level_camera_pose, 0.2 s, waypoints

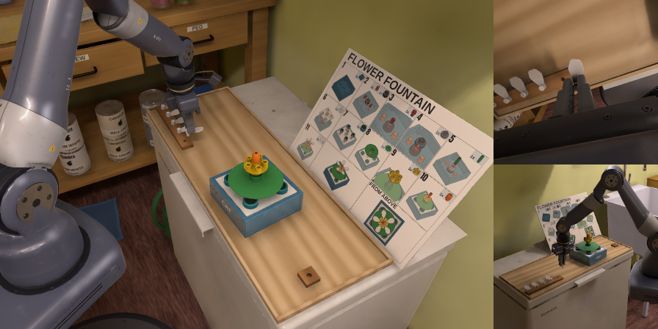R -149 655 883, 6 100 5, 39 3 -92, 8. Base. Camera 746, 0 67 75, 100 0 0
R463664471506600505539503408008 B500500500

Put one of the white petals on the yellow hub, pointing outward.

R466659464509600503509502400007
